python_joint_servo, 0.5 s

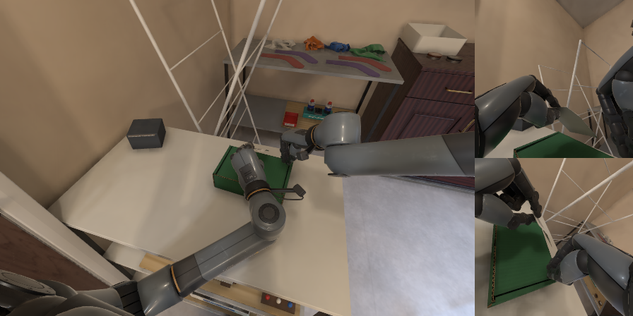R joints 103 49 -117 104 56 -19 62, 612 14 923, 6 5 -100, 71 70 8, 0, tips 16 38 124, 24 49 124, 6 51 124, -13 52 121. L joints 8 12 -42 100 -80 -78 116, 571 119 966, 89 19 -42, -21 -64 -74, 0, tips 16 -42 122, 24 -52 124, 6 -45 63, -14 -43 57. Torso joints 626. Base. Head 17 45. Camera 128 24 1384, 68 21 -70, 29 -96 0
right.servo_j([1.796, 0.853, -2.038, 1.822, 0.976, -0.323, 1.076])
right.gripper.move(0.000)
right.move_thumb(0.016, 0.038, 0.124)
right.move_index(0.024, 0.049, 0.124)
right.move_middle(0.006, 0.051, 0.124)
right.move_ring(-0.013, 0.052, 0.121)
left.servo_j([0.139, 0.218, -0.728, 1.747, -1.399, -1.355, 2.028])
left.gripper.move(0.000)
left.move_thumb(0.016, -0.042, 0.122)
left.move_index(0.024, -0.052, 0.124)
left.move_middle(0.006, -0.045, 0.063)
left.move_ring(-0.014, -0.043, 0.057)
torso.move(0.626)
base.move(0.000, 0.000, 0.000)
head.move(0.299, 0.782)

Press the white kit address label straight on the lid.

right.servo_j([1.797, 0.854, -2.039, 1.822, 0.978, -0.321, 1.075])
right.move_thumb(0.017, 0.041, 0.123)
right.move_index(0.024, 0.050, 0.124)
left.servo_j([0.172, 0.212, -0.776, 1.708, -1.393, -1.395, 2.047])
left.move_thumb(0.018, -0.048, 0.120)
left.move_index(0.024, -0.045, 0.122)
